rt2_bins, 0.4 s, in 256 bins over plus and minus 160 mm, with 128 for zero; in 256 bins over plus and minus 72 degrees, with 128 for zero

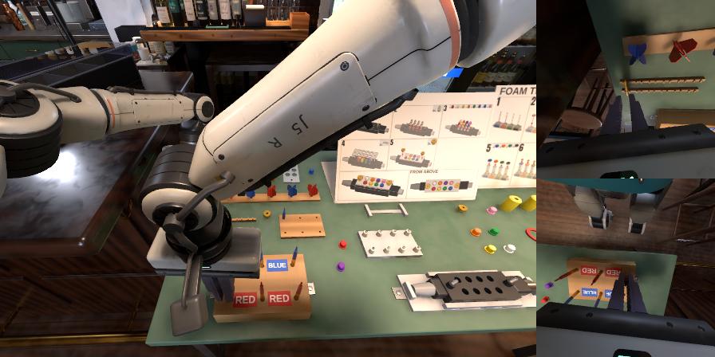R 287 79 950, 0 0 -100, 2 100 0, 6. L 482 203 905, -51 12 -85, 5 -98 -17, 17. Base. Camera 152 2 1350, 72 1 -69, 2 -100 0

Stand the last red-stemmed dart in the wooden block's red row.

0 128 128 128 128 128 128 214 128 128 128 128 128 128 222 128 128 128
